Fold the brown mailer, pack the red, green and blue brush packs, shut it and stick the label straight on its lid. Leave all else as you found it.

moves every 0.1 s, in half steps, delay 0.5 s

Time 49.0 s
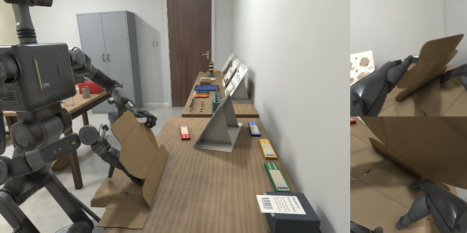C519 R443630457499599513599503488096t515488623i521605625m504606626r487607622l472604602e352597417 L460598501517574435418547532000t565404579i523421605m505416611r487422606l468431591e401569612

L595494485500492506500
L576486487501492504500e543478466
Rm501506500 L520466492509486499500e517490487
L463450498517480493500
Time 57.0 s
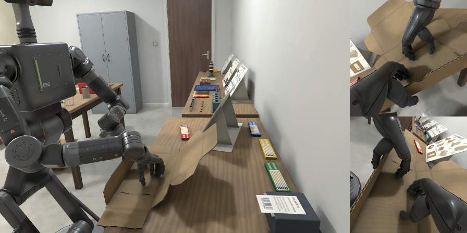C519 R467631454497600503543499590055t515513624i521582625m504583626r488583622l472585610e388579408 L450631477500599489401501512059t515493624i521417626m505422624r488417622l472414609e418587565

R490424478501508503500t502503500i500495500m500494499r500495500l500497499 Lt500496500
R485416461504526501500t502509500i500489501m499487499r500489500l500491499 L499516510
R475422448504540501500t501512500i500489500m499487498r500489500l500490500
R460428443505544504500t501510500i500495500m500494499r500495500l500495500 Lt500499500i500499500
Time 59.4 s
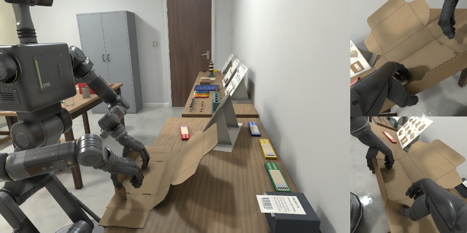C519 R453620430491598518580496560034t515521625i521570625m504570625r488571622l472573609e364577390 L451631477501599489401502512056t515492624i521418626m505423624r488424621l472421609e418587565

R469498544501474503500t501502499
R466498533501484503500t502502499
R483496513500502500500
R518490489497528497500
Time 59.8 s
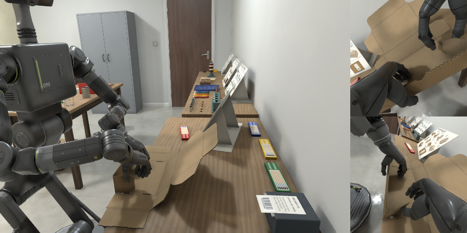C519 R455620443482597515554497584032t514523625i521570625m504570625r488571622l472573609e378577397 L451631477501599489401502512056t515492624i521418626m505424624r488424621l472421609e418587565

R547478465497550495500t502500500
R556464445499562497500
R542458430501560503500t501499500
R520462414506550508500t500498500
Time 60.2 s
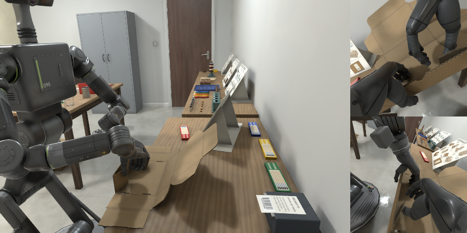C519 R448620453478597512536496593031t514525624i521570625m504570625r488571622l472573609e381578400 L451631477501599489401502512056t515492624i521418626m505423624r488424621l472421609e418587565

R505472407511540512500
R507480401513536513500
R512486420509528511500
R507492458504514506500
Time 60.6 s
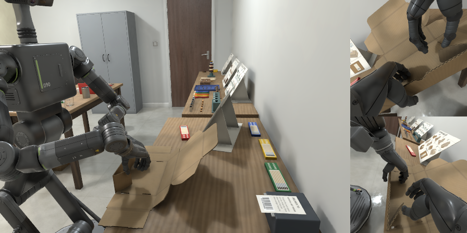C519 R455616446485597516562497578030t516525624i521570625m504570625r488571622l472573609e377577396 L451631477501599489401502512056t515492624i521418626m505423624r488424621l472421609e418587565

hold
hold
hold
R501500503
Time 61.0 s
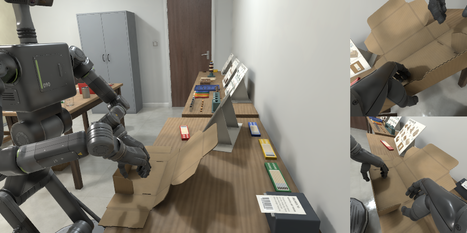C519 R458609427485595528584498553032t516524624i521570625m504570625r488571622l472573609e371574389 L451631477501599489401502512056t515492624i521418626m505423624r488424621l472421609e418587565

R503500503
R505502504
hold
hold
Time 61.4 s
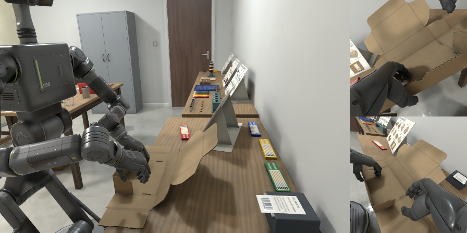C519 R459608422484594531588499548032t516523624i521570625m504570625r488571622l472573609e371573388 L451631477501599489401502512056t515492624i521418626m505423624r488424621l472421609e418587565

R501498503
hold
R509502484503508503500
R527508450508522509500
R545516426511532512500
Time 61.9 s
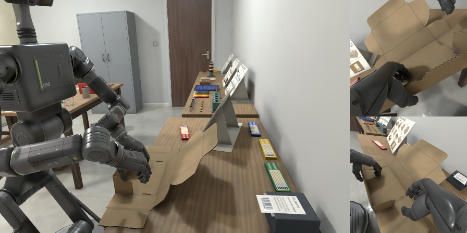C519 R459609422484594531588499548032t516523624i521570625m504570625r488571622l472573609e371573388 L451631477501599489401502512056t515492624i521418626m505423624r488424621l472421609e418587565

R555528428512534514500
R561540442510534514500
R566548459509534511500
R563554476509532511500
R554558495507528511500
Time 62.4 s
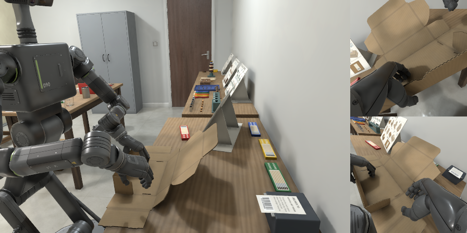C519 R463610415484592536592501539032t516523624i521570625m504570625r488571622l472573609e372572388 L451631477501599489401502512056t515492624i521418626m505423624r488424621l472421609e418587565

R536550520504522508500
R512530554501512503500
R488504563499502504500
R473476544494494511500
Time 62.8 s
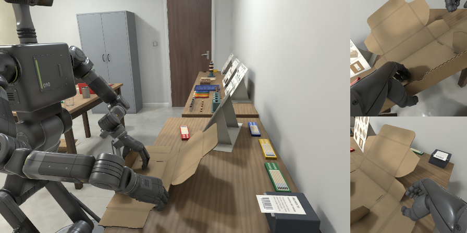C519 R476619404485586548598508516032t516523624i521570625m504570625r488571622l472573609e383570393 L451631477501599489401502512056t515492624i521418626m505423624r488424621l472421609e418587565

R464460526490490518500
R462456527486492517500
R462462540483496507500i500499500
R462474553480502496500
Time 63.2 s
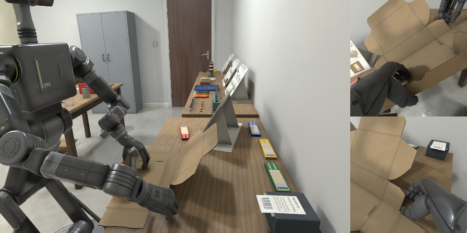C519 R481627411487584553599513504032t516523624i521570625m504570625r488571622l472573609e390571400 L451631477501599489401502512056t515492624i521418626m505424623r488425621l472421609e418587565

R467484563481504487500i501498500
R477494570482506486500
R491502571482506486500
R509510568480504485500
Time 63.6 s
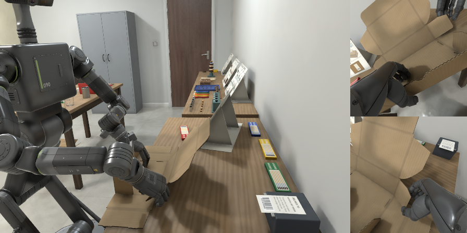C519 R473620417476586545597523507032t516523624i521571625m504570625r488571622l472573609e385572396 L451631477501599489401502512056t515492624i521418626m505423623r488424621l472421609e418587565

R522518562479502487500
R529526552480502489500
R531530540485502493500i500501500
R529532526489500496500
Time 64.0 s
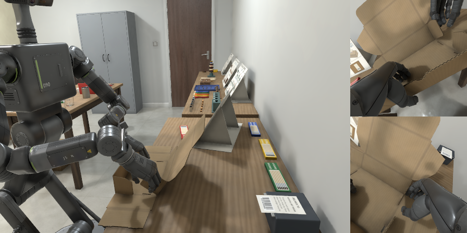C519 R468617429486594532599515500032t516523624i521570625m504570625r488571622l472573609e376576394 L451631477501599489401502512056t515492624i521418626m505423623r488424621l472421609e418587565

R520514509492500499500
R503478490e506486487
R500452475504500495500
R514452469515502486500i500501500
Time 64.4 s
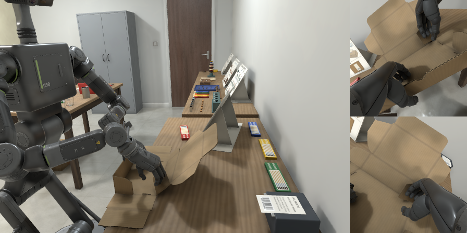C519 R472622440495598519600506496031t516523624i521569625m504570625r488571622l472573609e378580401 L451631477501599489401502512056t515492624i521418626m505423623r488424621l472421609e418587565

R529460470524506478500
R535464469527508475500i499502500
R527464475525494475500i500501500
R513466487516466476500
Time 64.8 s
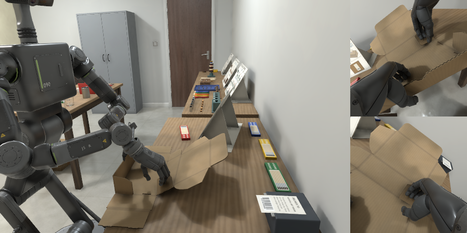C519 R475622441496599515600504496031t516523624i521569625m504570625r488571622l472573609e381580404 L451631477501599489401502512056t515492624i521418626m505423623r488424621l472421609e418587565

R499468496512448477500
R492468498510442476500
R484474499510440476500
R475484500510440476500
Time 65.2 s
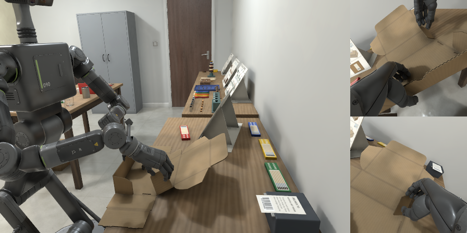C519 R481613435512594531599490492032t516523624i521571625m504570625r488571622l472573609e377579399 L451631477501599489401502512056t515492624i521418626m505423623r488424621l472421609e418587565

R472496503510438476500
R472508503510438476500
R478508503509448480500
R486504504506472489500
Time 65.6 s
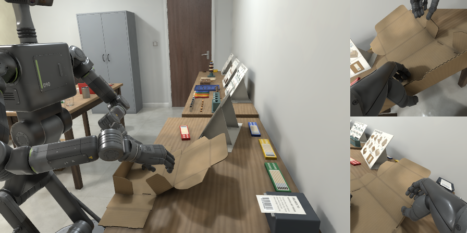C519 R481606433514589544592472527032t516523624i521571625m504570625r488571622l472573609e376574393 L451631477501599489401502512056t515492624i521418626m505423623r488424621l472421609e418587565

hold
hold
R501500503
Rt502501501i500503501
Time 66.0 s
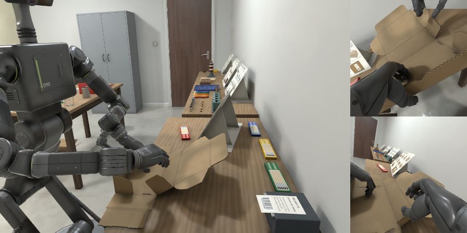C519 R475606434508583555567455559032t516523624i521571625m504570625r488571622l472573609e380574395 L451631477501599489401502512056t515492624i521418626m505423623r488424621l472421609e418587565

Rt524512499i501515501m500511503r500504501l500501500
Rt545532488i503544493m499533504r499520502l497509500
Rt548551471i505562476m500564490r497549494l493524496
Rt525560458i504550475m500562481r495562479l490540484
Rt495552460i502528479m501540480r497544480l492538478
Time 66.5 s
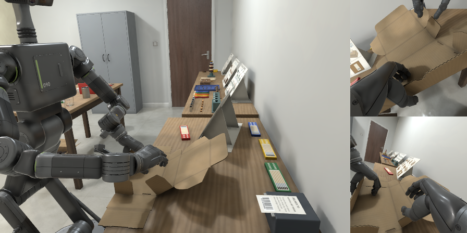C519 R473606434506582557561452563032t516523624i521571625m504570625r488571622l472573609e383574397 L451631477501599489401502512056t515492624i521418626m505423623r488424621l472421609e418587565

Rt487530476i501511490
Ri500505495m500510490r499509491
Rt494504498m500508492r499507493l499504496
R502518507502500501500m500505495
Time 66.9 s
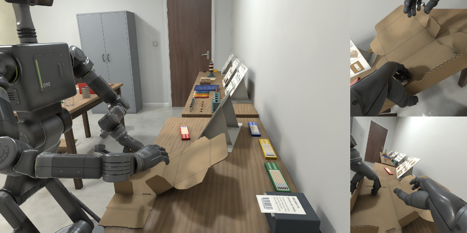C519 R474606434506582557561452563046t568562606i525625613m504620625r485607622l467590607e383574397 L451631477501599489401502512056t515492624i521418626m505423623r488424621l472421609e418587565

R503558518505502504500m500502498 L498518508
R502588526509502505500t499500501l499501499
R504590527510502503500t500501500l499501498
R501572521508502502500
